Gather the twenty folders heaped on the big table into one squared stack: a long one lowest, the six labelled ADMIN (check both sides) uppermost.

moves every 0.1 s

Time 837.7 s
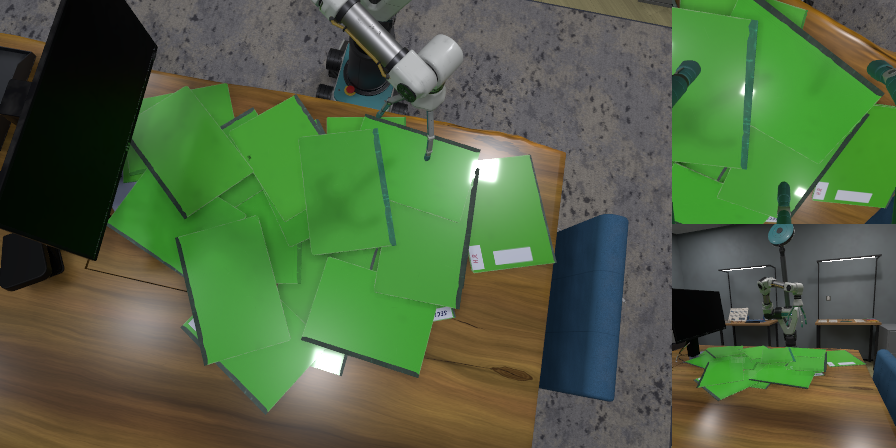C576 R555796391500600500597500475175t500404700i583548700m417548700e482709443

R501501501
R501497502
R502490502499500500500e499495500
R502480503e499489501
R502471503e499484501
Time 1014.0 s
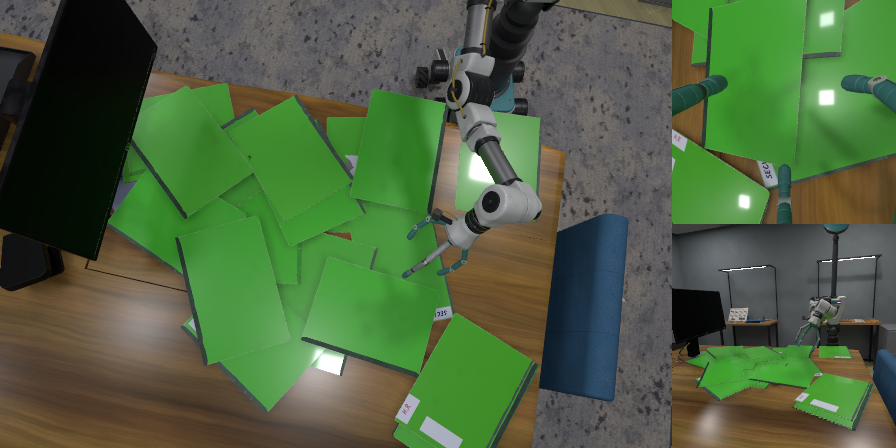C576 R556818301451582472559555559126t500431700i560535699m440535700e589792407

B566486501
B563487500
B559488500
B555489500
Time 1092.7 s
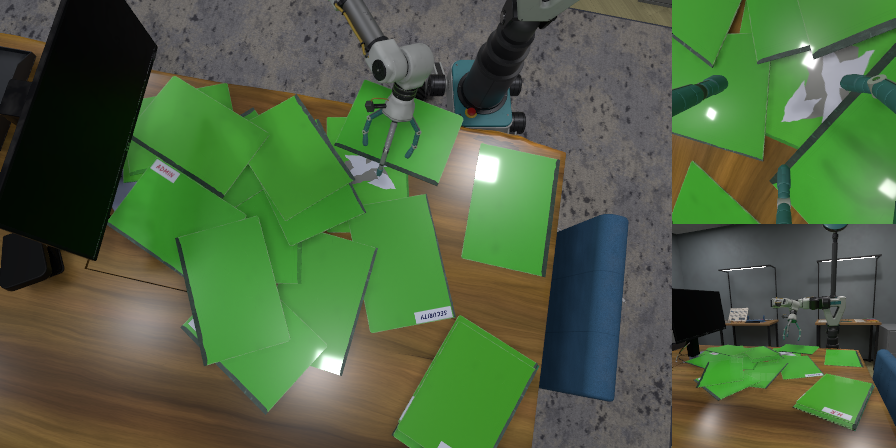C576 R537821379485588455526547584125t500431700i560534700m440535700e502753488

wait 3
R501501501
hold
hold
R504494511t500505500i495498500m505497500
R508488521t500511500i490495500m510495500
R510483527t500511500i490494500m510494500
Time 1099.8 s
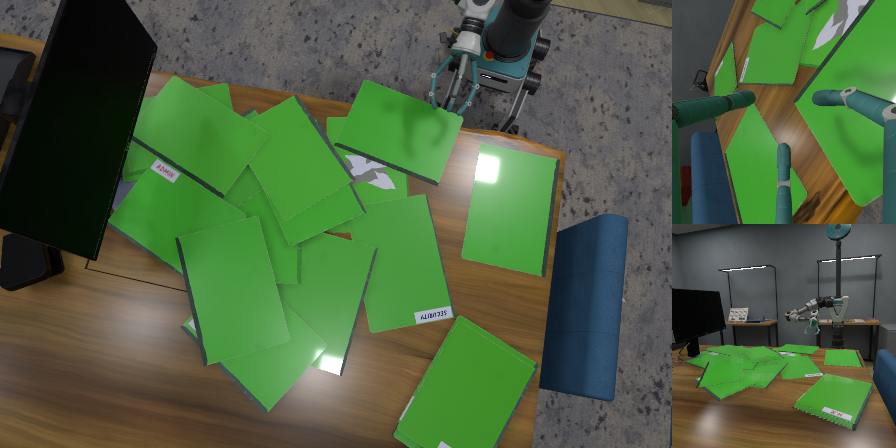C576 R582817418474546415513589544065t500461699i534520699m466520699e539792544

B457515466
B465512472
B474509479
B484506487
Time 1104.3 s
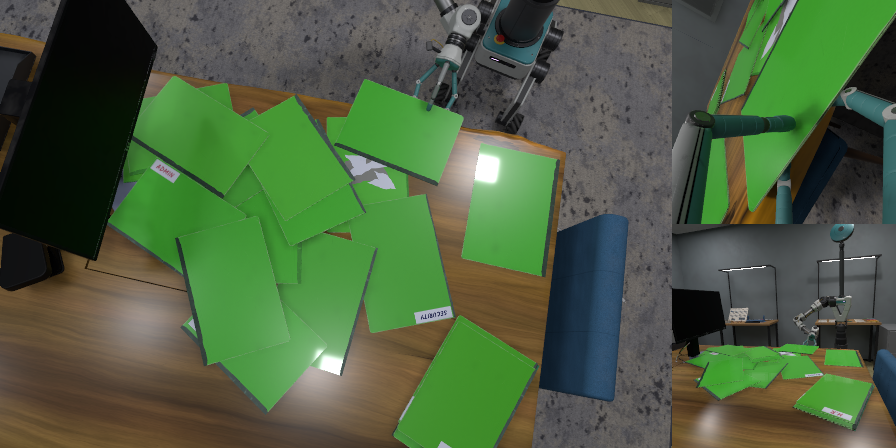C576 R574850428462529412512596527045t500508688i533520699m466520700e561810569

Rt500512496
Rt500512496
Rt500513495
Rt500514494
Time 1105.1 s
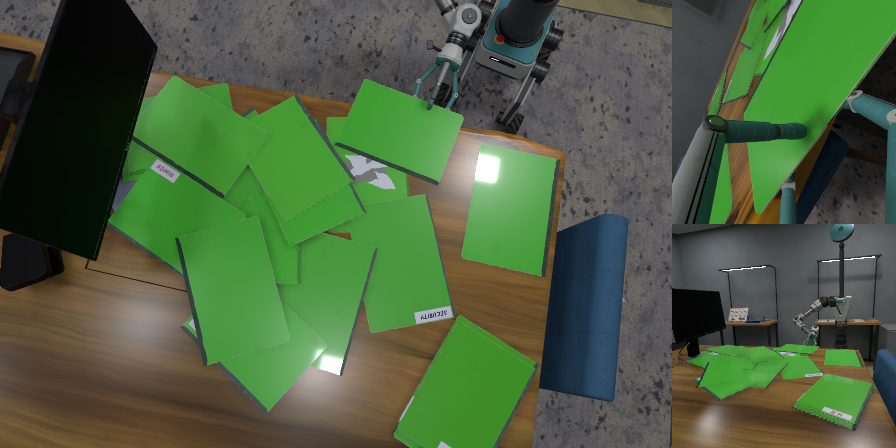C576 R574847428463529412511596527059t500520685i534527699m466527700e560810569

R500461497496498504500
R497454485497496511500
R493452466500492520500t500512494
R490456451504489528500t500514492
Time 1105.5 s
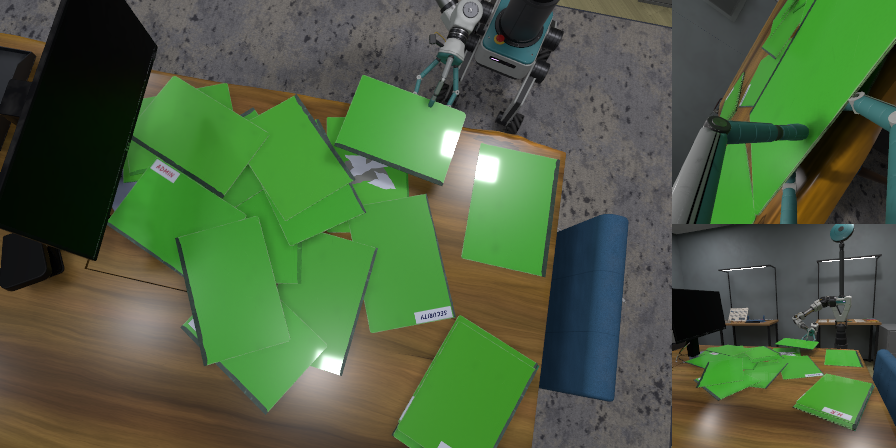C576 R573832421464522409495597525061t500521685i534530699m466528700e558805567

R489461445506487532500t500515490
R489465447506487534500t500517487
R490468453507488535500t500517487
R491472458507489536500t500517487e496471469
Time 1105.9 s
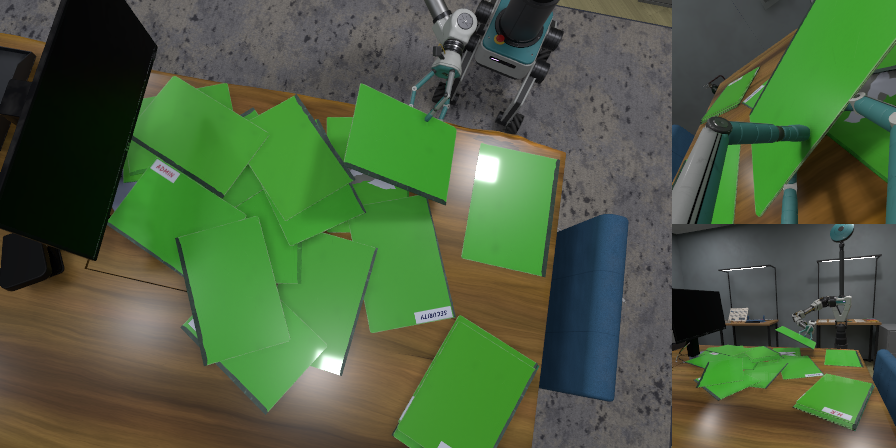C576 R569820403470516406455585529063t500523684i534531699m466529700e557798555

R492476463507490537500
R493478467507491537500
R494480470508492537500
R495481472508492537500
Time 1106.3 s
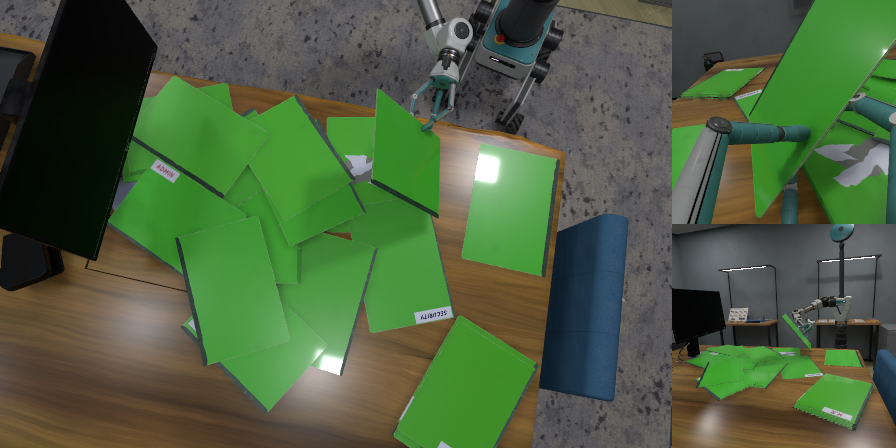C576 R567813392474513404422555529063t500523684i534531699m466530700e556789545

R495483474508492537500
R495484476507493537500
R495484477507493537500
R496485477507494538500
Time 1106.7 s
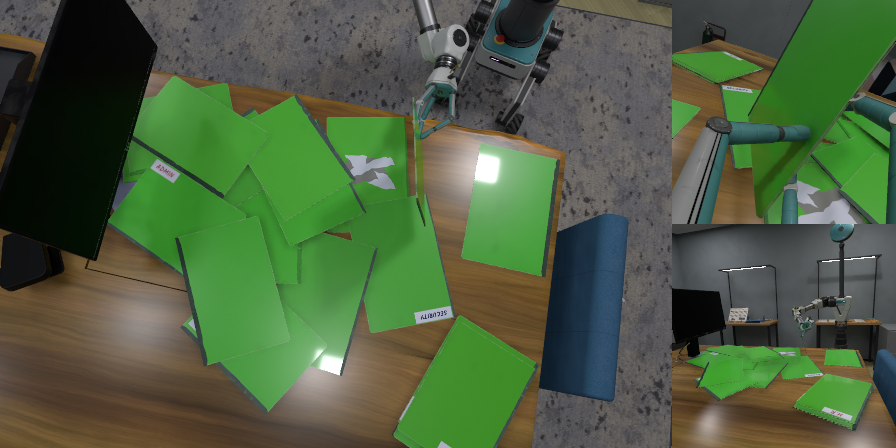C576 R565807383477510403404514524063t500523684i534531699m465530700e557781538

R496484477506494538500
R497486479506495535500
R496487481505495531500
R498490486504496524500
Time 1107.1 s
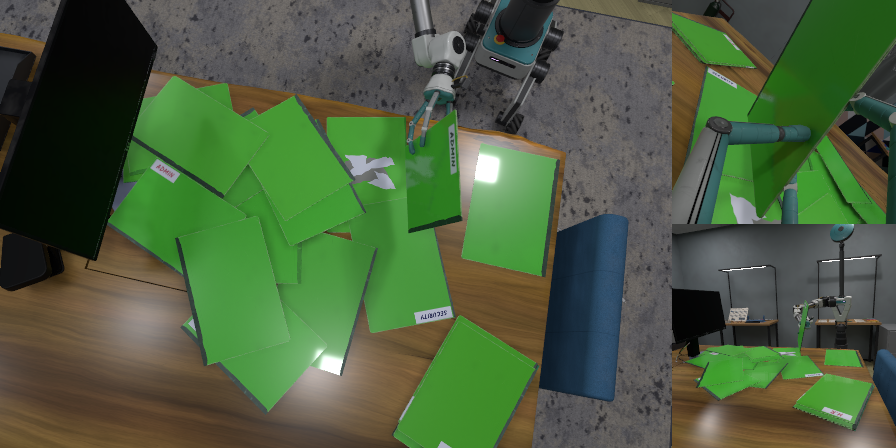C576 R563803376479508402405474518063t500523683i534531699m465530700e559774532

R499494492502498514500
hold
hold
hold
hold
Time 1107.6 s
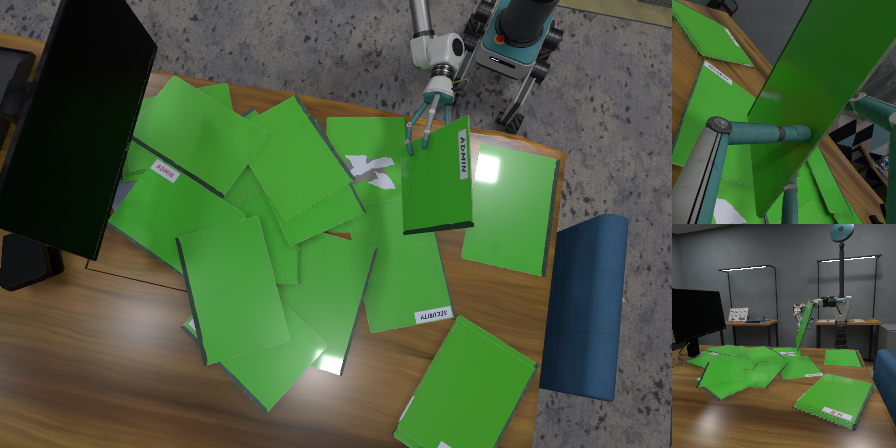C576 R563802374480508402407466516063t500523683i534531699m465530700e560772530

hold
hold
R502498502
hold
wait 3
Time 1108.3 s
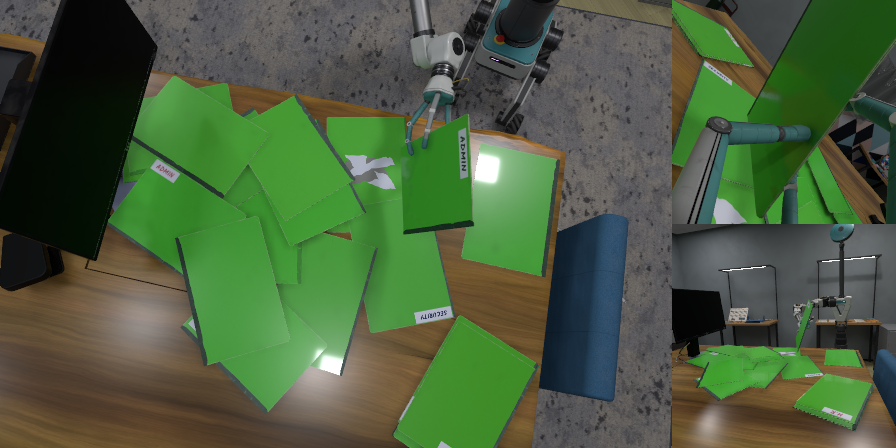C576 R563801374480508402407466516063t500523683i534531699m465530700e559772530

R503502507498497490500
R504504515497495480500
R504507522496492471500
R505508525496491467500
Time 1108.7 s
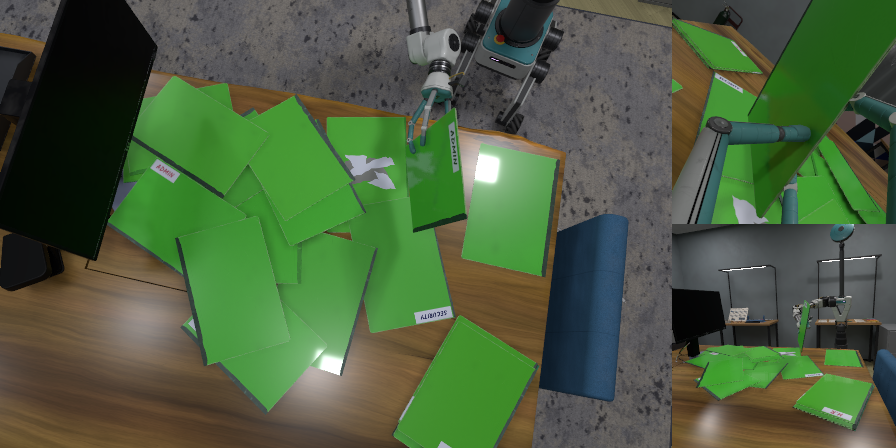C576 R564803378486508401402484513063t500523683i534531699m465530700e557776535

R505508523498492469500
R504506521499493473500
R505504517499494477500e502535523
R505504516500494478500e511548522
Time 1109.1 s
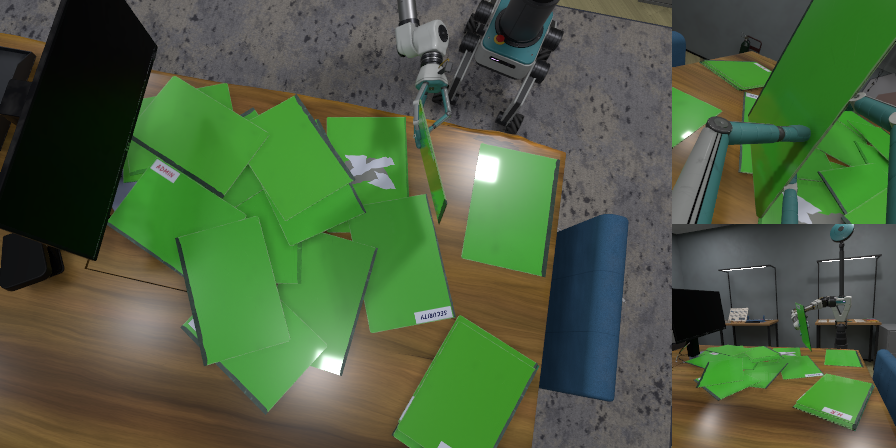C576 R566805385498510400402518504063t500523683i534531699m465530700e556787545

R504505517501495478500e517558521
R503506518502495477500e521558520
R504504521502494476500e520549519
R505503523502493471500e516538518
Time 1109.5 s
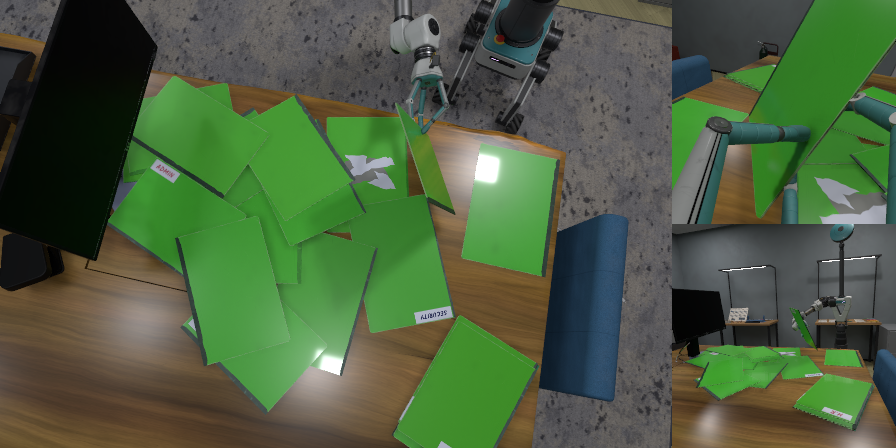C576 R567808390507512401410543499063t500523683i534531699m465530700e560803552

R506505525504492467500e511528518
R505507526506492464500e506519518
R505507526507492464500
R506508527509492464500
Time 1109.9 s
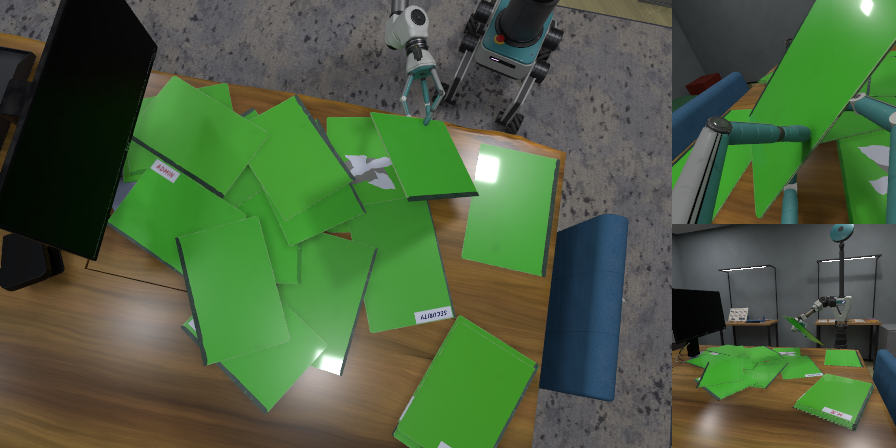C576 R569810399521513403434575496064t500523683i534531699m465530700e562810558

R507509528511491464500
R506511532513490465500
R506512536514487467500
R508516543515483472500
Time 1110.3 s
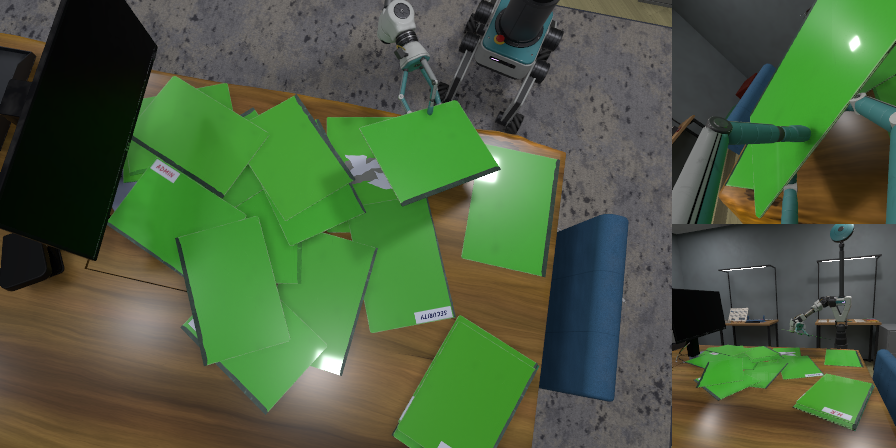C576 R572814410538515409470595504064t500523683i534531699m465530700e561809564

R510519550515479478500
R511522557512473487500
R511522559508471494500
R510519551504474499500
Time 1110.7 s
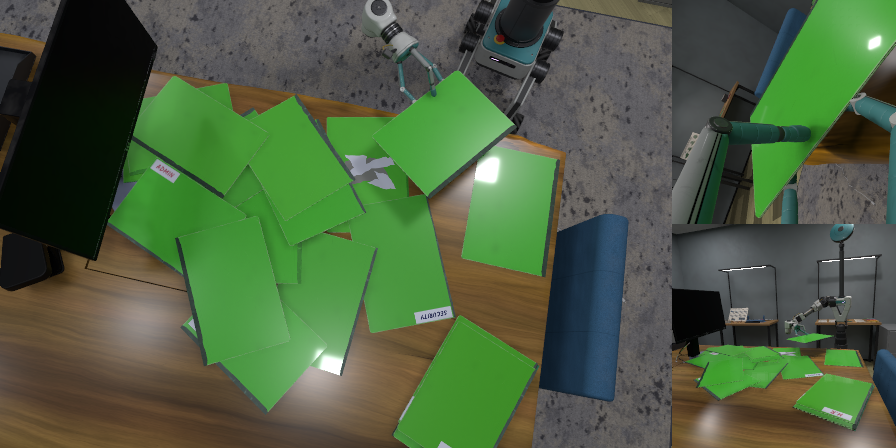C576 R577821428564519426487598513064t500524683i534531699m465530700e558806568

R508514539502480501500
R506508523501488501500
hold
hold
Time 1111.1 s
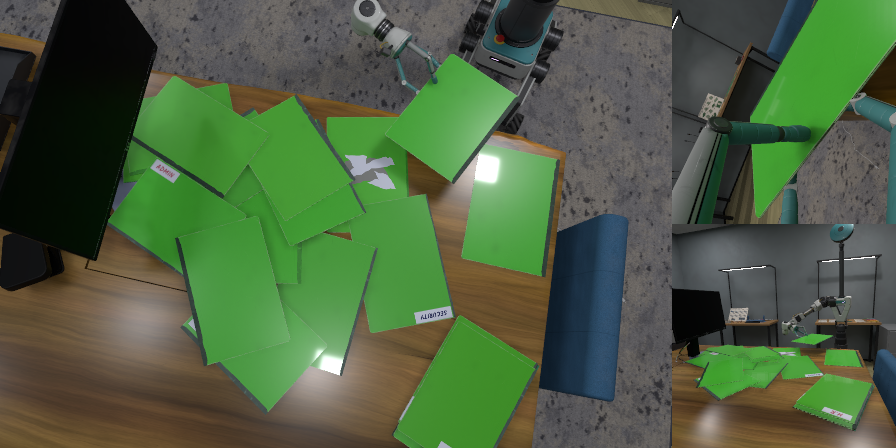C576 R580825439576520438484598513064t500524683i534531699m465530700e558805568

R502500500500499501500
hold
hold
hold
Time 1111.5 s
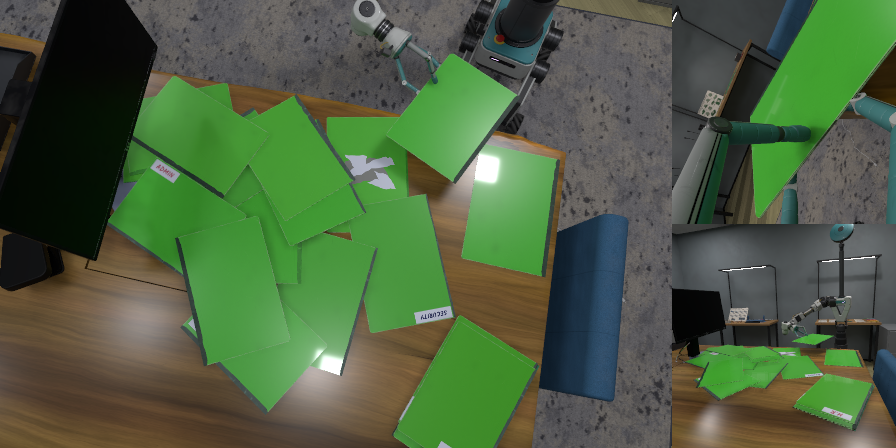C576 R580825439576521439483598513064t500524683i534531699m466530700e557805568

R501500501
hold
R501501501
hold
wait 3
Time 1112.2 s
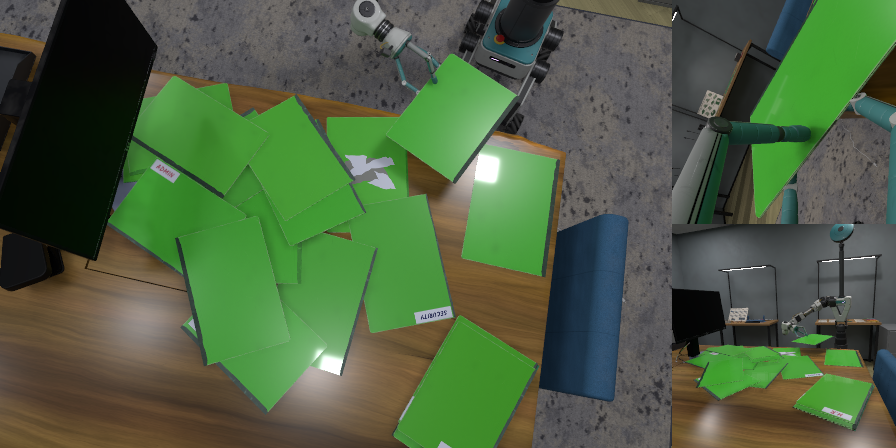C576 R580826439576521439483598513064t500524683i534531699m466530700e557805568

B503498505
B511493518
B522486533
B531481546
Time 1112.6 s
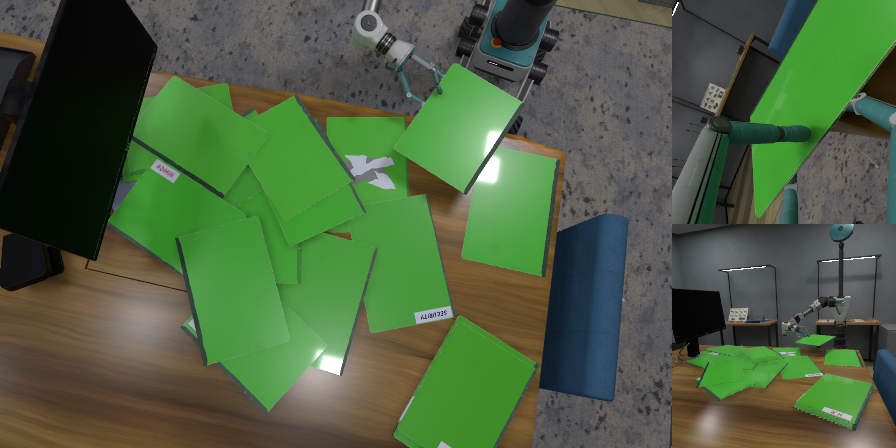C576 R583825427580521445482598512064t500524683i534531699m466530700e553805557

B538477557
B543475565
B546474570
B546475570
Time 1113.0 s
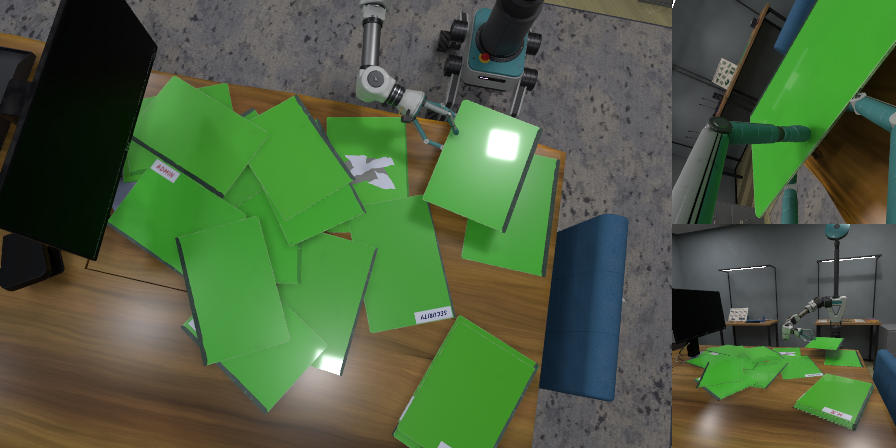C576 R596826395590521462481598508064t500524683i534531699m466530700e541805518

B543476565
B538479557
B531482547
B522487534
